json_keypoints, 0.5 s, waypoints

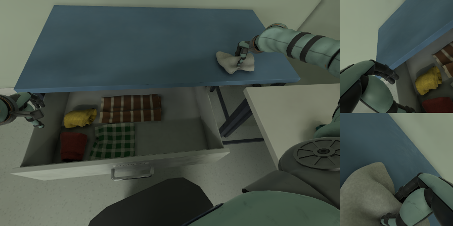R 543 -576 824, 0 0 -100, 96 -30 0, 13, tips 12 13 104, 18 38 104, 4 39 105. L 499 198 874, 0 0 -100, -100 1 0, 58, tips 12 -4 104, 18 -75 106, 4 -75 105. Base. Head -24 50. Camera 157 -31 1296, 43 -26 -86, -40 -91 8
{"right": {"points": [542.6, -576.5, 943.9, 526.9, -571.3, 823.9, 558.4, -581.1, 823.9], "thumb": [11.9, 13.0, 104.5], "index": [18.1, 38.1, 104.1], "middle": [3.9, 39.0, 104.7]}, "left": {"points": [498.6, 197.5, 993.6, 459.8, 197.8, 873.5, 538.1, 197.3, 873.7], "thumb": [12.3, -4.1, 104.4], "index": [17.8, -75.1, 105.5], "middle": [4.0, -75.0, 105.3]}, "base": [0.0, 0.0, 0.000], "head": [-0.419, 0.873]}

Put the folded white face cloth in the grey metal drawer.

{"right": {"points": [544.6, -576.7, 953.6, 533.4, -573.9, 833.8, 552.6, -579.7, 833.5], "thumb": [15.9, 49.0, 93.2], "index": [14.4, 20.6, 93.9], "middle": [4.3, 28.2, 98.9]}, "left": {"points": [497.3, 197.8, 993.4, 460.5, 197.4, 872.7, 538.3, 196.9, 874.0], "thumb": [12.4, -4.6, 104.3], "middle": [3.0, -75.9, 105.2]}, "base": [0.0, -0.1, 0.000]}
